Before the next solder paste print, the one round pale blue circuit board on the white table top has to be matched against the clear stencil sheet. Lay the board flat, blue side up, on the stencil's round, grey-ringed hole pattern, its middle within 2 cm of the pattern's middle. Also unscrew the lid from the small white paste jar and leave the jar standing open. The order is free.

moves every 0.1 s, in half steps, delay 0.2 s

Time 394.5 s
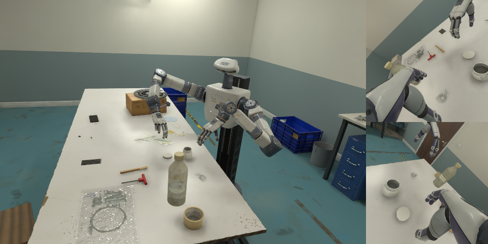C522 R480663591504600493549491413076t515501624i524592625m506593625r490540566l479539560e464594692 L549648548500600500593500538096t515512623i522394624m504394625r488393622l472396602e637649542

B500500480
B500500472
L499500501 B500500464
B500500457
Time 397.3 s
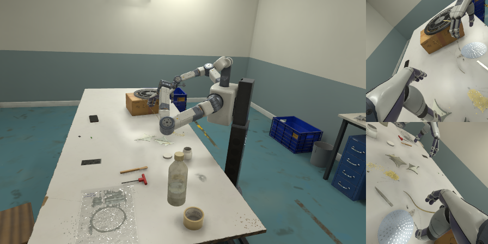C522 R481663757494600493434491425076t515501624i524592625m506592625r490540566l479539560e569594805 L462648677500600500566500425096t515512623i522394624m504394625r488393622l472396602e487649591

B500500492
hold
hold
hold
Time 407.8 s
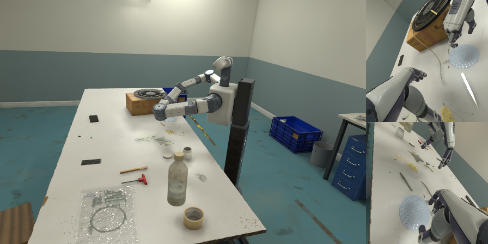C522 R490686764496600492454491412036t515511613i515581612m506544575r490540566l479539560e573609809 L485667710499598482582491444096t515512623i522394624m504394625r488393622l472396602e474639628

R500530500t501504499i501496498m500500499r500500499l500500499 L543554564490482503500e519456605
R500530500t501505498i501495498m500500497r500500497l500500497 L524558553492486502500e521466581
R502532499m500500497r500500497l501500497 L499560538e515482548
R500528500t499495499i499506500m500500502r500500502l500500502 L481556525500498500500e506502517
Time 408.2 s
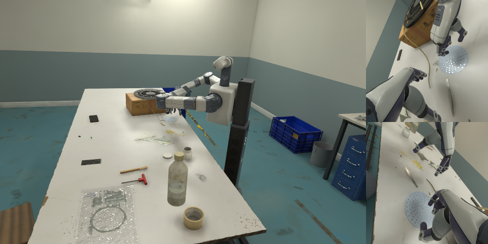C522 R491694764496600492457491410028t515517611i516576611m506543573r490540565l479539559e572614809 L495678724499596473590489457096t515512623i522394624m504394625r488393622l472396602e475628653

R499518498t499493499i499508500r500500502l500500502 L474556515e502516504
Rr500500502 L475552513
Rr500500501l500500501 L482530509500500500500
hold
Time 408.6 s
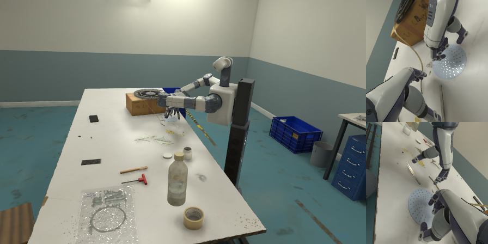C522 R490698764496600492457491410031t515515610i515579610m506543574r490540565l479539559e571618809 L492690729500596472591488460096t515512623i522394624m504394625r488393622l472396602e477628659

hold
hold
hold
hold
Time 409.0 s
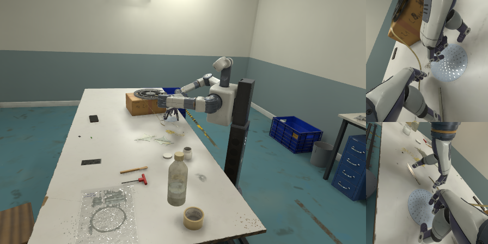C522 R491698764496600492457491410033t515514609i515580610m506544574r490540566l478539560e571618809 L490693730500596471591488460096t515512623i522394624m504394625r488393622l472396602e477630659

hold
L503500501
hold
hold
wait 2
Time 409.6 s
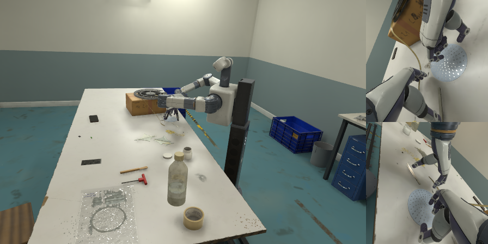C522 R491698764496600492457491410033t515514609i515580610m506544574r490540566l478539560e571618809 L490693730500596472591488460096t515512623i522394624m504394625r488393622l472396602e477630659

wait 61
R500512500 L500508500
R501524502 L500516500
R501528502 L500522500
R500522500 L500520500
R500516500 L500512500
R502514499
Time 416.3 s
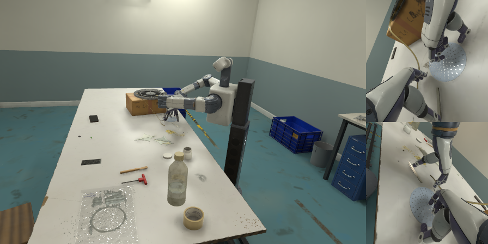C522 R491702764496600492457491410033t515514609i515580610m506544574r490540566l478539560e570620809 L490695730500596471591488460096t515512623i522394624m504394625r488393622l472396602e477632659

Rt500499501
R500510500
R500510500
Rt501498502
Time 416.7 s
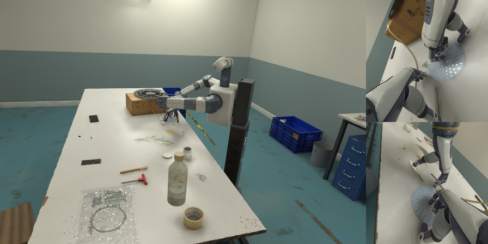C522 R491704764496600493457492410033t514514608i515580610m506544574r490540566l478539560e570621809 L491697730500596472591488460096t515512623i522394624m504394625r488393622l472396602e477632660

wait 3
Rt501498503 L496500502
hold
Rt500497503
L498502501
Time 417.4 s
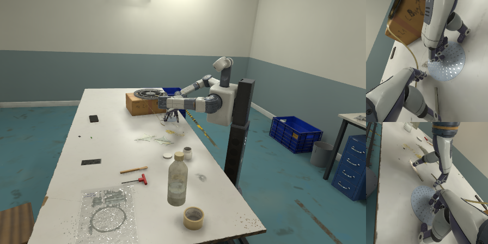C522 R491704764496600493457492410033t515514608i515580610m506544574r490540566l478539560e570621809 L490697730500596472591488460096t515512623i522394624m504394625r488393622l472396602e477632659

hold
hold
hold
hold
hold
Rt501497503
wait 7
Rt501496502
hold
hold
hold
hold
hold
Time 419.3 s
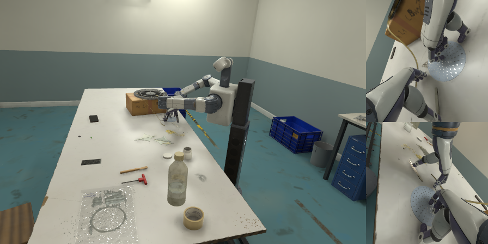C522 R490703764496600493457492410034t515513610i515580610m506544574r490540566l478539560e570621809 L490697730500596472591488460096t515512623i522394624m504394625r488393622l472396602e477632659

Rt500496501
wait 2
R500510500 L499506503
R499508498 L499512503
R498508496 L499516503
R496508493 L498516501
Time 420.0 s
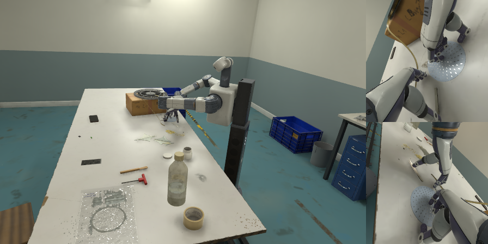C522 R490703764496600493457492410035t515512609i515580610m506544574r490540566l478539560e570621809 L490697730500596472591488460096t515512623i522394624m504394625r488393622l472396602e477633660

R496508491t500499502
R496510491
R495510489t501501501 L497510499
R495510489t501502501
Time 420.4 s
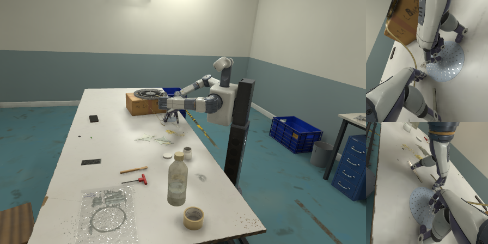C522 R490703763496600493456492410037t515510610i515580610m506544574r490540566l478539560e569621808 L490699731499596472591489460096t515512623i520394624m504394625r488393622l472396602e478634660

R496512488
R495510489
R498506492496500500500t501501500
R499502494 L497508499i502500500
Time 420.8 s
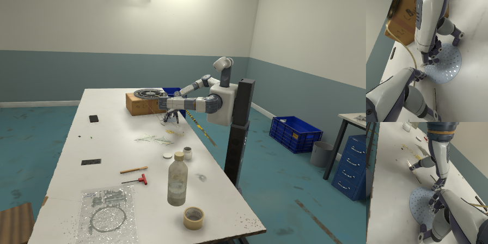C522 R489703761496600493456492410035t516512610i515580610m506544574r490540566l478539560e567621808 L490699731498596472591490460096t515512623i520394624m504394625r488393622l472396602e478634660

R500496496492500502500t501502500
R498490496491500504500 Li503501500
R497480499486500507500t501503499
R499472498482500509500 L499508498498502496500
